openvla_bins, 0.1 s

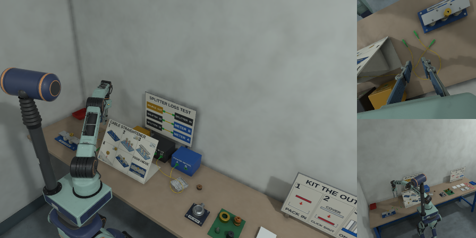R -569 15 1762, -21 90 38, -78 -39 50, 34. Base. Camera 1977, 8 -85 -53

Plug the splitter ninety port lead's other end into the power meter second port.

115 132 133 123 149 145 62 128 128 128
